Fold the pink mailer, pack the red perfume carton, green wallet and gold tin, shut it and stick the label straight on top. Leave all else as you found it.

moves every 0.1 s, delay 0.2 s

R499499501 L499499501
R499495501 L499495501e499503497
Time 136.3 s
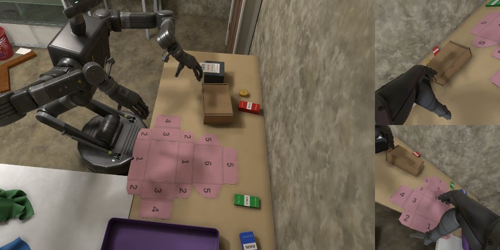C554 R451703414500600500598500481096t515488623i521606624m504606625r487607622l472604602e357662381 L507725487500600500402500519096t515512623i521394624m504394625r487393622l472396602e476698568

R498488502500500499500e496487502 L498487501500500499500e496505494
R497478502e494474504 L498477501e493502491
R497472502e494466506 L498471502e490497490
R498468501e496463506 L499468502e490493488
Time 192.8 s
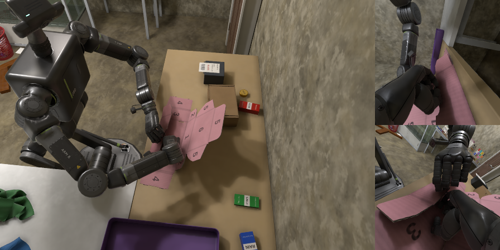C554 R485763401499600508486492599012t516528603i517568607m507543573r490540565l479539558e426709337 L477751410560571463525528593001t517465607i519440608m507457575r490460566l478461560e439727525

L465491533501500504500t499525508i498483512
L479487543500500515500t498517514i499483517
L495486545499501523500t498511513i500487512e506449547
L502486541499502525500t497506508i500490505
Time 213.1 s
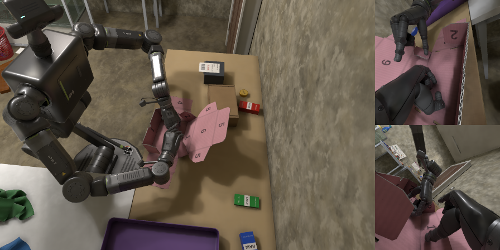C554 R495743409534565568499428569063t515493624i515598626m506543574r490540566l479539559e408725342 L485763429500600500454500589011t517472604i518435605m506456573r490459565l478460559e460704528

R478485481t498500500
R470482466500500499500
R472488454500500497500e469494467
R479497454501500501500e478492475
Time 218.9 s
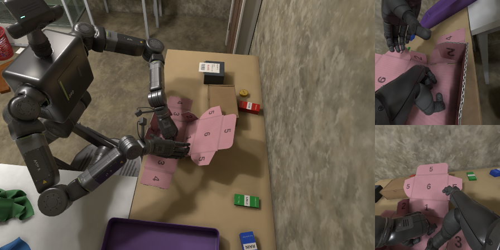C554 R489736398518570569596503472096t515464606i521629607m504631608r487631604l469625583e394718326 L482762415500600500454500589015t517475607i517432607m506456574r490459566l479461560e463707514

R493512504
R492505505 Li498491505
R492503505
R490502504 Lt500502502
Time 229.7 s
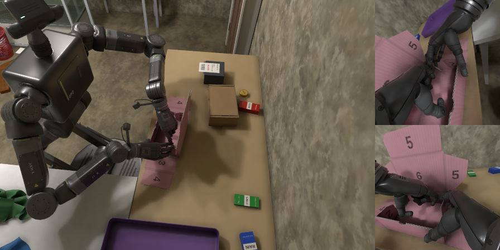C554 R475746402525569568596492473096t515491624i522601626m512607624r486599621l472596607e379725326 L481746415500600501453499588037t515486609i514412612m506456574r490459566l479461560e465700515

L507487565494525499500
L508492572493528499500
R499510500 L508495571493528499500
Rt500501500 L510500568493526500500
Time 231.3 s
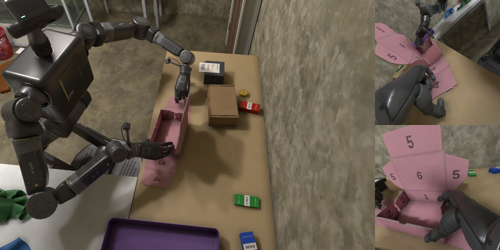C554 R475746402525569568596492473096t515491624i522600626m512608624r486599621l472596607e379725326 L495760481496598481520519596033t515486610i515419611m506456574r490459566l479461560e443701552

L500500499
hold
L500500496
L498501491
L497501486
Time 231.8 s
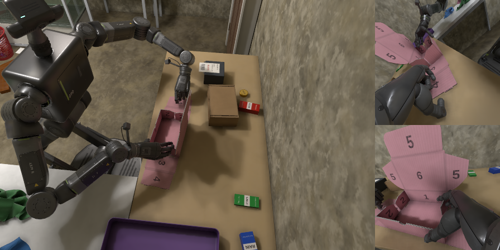C554 R475746402525569568596492473096t515491624i522600626m512608624r486599621l472596607e379725326 L495761480496598481520519596034t516487609i515419611m506456574r490459566l479461560e443701552

L497501485
L498497489
L499493494
L500493500
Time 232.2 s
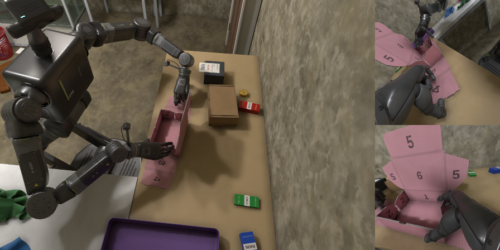C554 R475746402525569568596492473096t515491624i522600626m512608624r486599621l472596607e379725326 L495761476496598482520518596035t516488609i515419611m506456574r490459566l479461560e444702551

L502495506t499497500
L502501507
L502507504t499499500
L500507497
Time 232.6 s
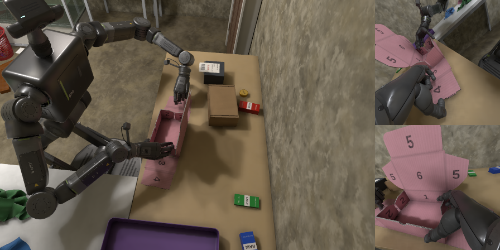C554 R475746402525569568596492473096t515491624i522600626m512608624r486599621l472596607e379725326 L495759477496598481520519596034t516487610i515419611m506456574r490459566l479461560e444701552

L499504491e503499497
L498498491498500500500
L499494495496500501500
L500490498490500502500
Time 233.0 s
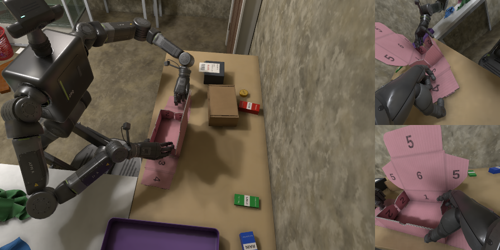C554 R475746402525569568596492473096t515491624i522600626m512608624r486599621l472596607e379725326 L495761477496598481520519596033t515486609i515419611m506456574r490459566l479461560e444702551

L501487500484500503500
L501486501480500504500
L501485501479500504500
L501489500485500503500t500498499
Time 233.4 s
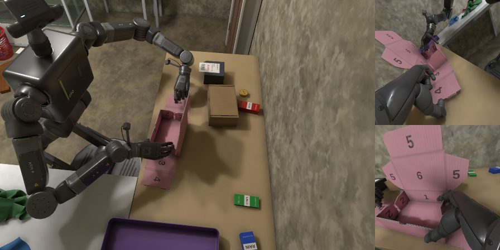C554 R475746402525569568596492473096t515491624i522600626m512608624r486599621l472596607e379725326 L494757476493594467519534592035t515488610i515419611m506456574r490459566l479461560e443703552

hold
hold
L500499497499501500500t500499499
hold
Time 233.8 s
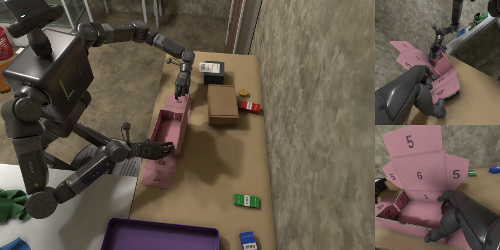C554 R475746402525569568596492473096t515491624i522600626m512609624r486599621l472596607e379725326 L495754477490587452517549585034t516487609i515419611m506456574r490459566l479461560e441706552

hold
L500485495494500502500
L499471491488500503500
L498459483488500503500e500495503
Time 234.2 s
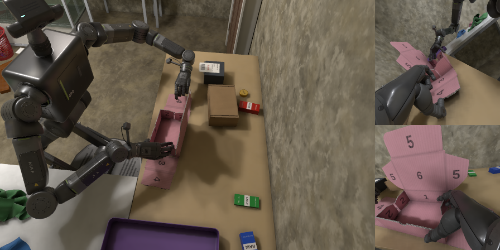C554 R475746402525569568596492473096t515491624i522600626m512609624r486599621l472596607e379725326 L494753476490587451518550585033t516487609i515419611m506456574r490459566l479461560e441706552

L496456475493500501500
L494456466
L493461461
L492468456500500500500t500499501
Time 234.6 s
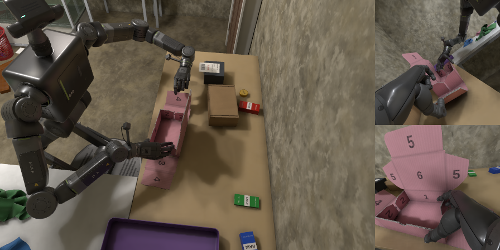C554 R475746402525569568596492473096t515490624i522600626m512609623r486599621l472596607e379725326 L493738469488579440516561578033t516487609i515419611m506456574r490459566l479461560e441704553

L491475453502500500500e515495488
L491484450504500500500t500500501e519495483
L492490449505500499500t499499500e520496480
L492495451505500499500e521497477
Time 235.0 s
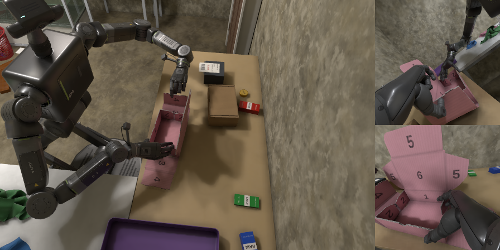C554 R475746402525569568596492473096t515490623i522600626m512609623r486598621l472596607e379725326 L490726452488580442516559579033t516487609i515419611m506456574r490459566l479461560e445702550

L495496460505500499500
L501495492502500500500
L507492525498500500500
L510490546496499501500t501500500
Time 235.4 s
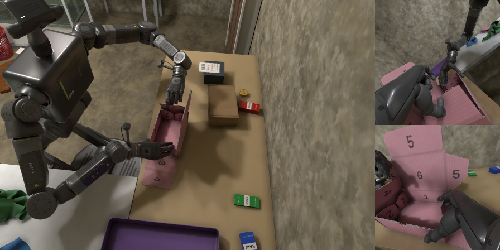C554 R475746402525569568596492473096t515490623i522600626m512609623r486598621l472596607e379726326 L487724435489584448517553583033t515486609i515419611m506456574r490459566l479461560e453700542

L509488548495500501500
L509486547494500501500t501501500e483493521
L509486543494500501500e485492518
L506490528
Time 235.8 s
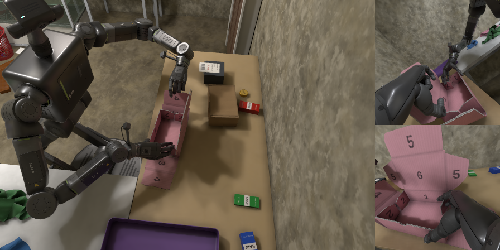C554 R475746402525569568596492473096t515490623i522600626m512609623r486598621l472596607e379726326 L490720450488582444516557580033t516486609i515419611m506456574r490459566l479461560e448699548

hold
Lt499500500
L501500498
hold
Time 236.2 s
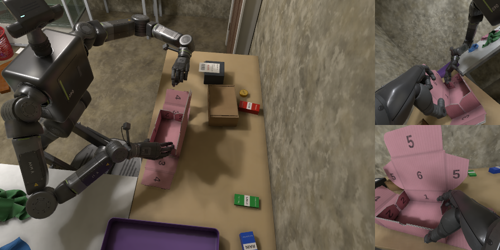C554 R475746402525569568596492473096t515490624i522600626m512609623r486598621l472596607e379725326 L492716462488579439516562577034t516487609i515419611m506456574r490459566l479461560e444697553

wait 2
L501500498
hold
L501500498
hold
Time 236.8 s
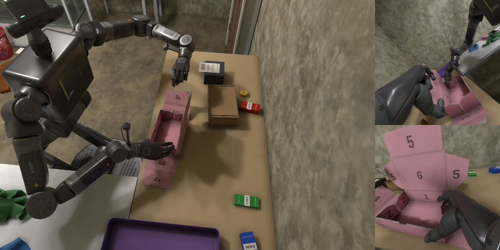C554 R475746402525569568596492473096t515490624i522600626m512609623r486598621l472596607e379725326 L492716461488579440516562577034t515487609i515419611m506456574r490459566l479461560e444697553

hold
Lt500500501i500499502m500500501
Lt501504507i500494508m499499512r499500503l500501501
Lt502512513i502484513m498490532r499499525l501503513
Lt501520512i505479510m498461546r496474551l499492537
Lt497519506m498441536r496448551l495459546
Lt500512502i504495502m500449517r498437527l491438529
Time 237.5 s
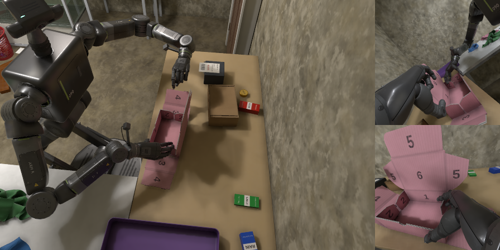C554 R475746402525569568596492473096t515490624i522600626m512609623r486598621l472596607e379725326 L492716461488579440516562577043t516492617i515411620m506456589r490461573l479463563e444697553

Lt500505500i502499501m500477502l494449506
Lt501502500i501498500m500491500r501481498l499475495
Lm500497500r501494499l500489495
L501501502499500500500t499493501i500508501m500505500r500505499l501510504
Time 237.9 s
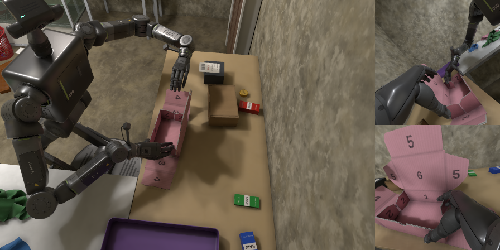C554 R475746402525569568596492473096t515490624i522600626m512609623r486598621l472596607e379725326 L492716461488579440516562577096t516511623i521396625m504397626r487399623l472407608e444697553

L502501509498500501500t499488501i500512501m500511499r500511500
L504502515497500501500t500485501i500512501m500511500r500511500
L504501517497500501500t500488500i500511500m500512500r500512500l500509501
L504502516497500500500t500489500i500511500m500512500r500511500l500510500e494506503
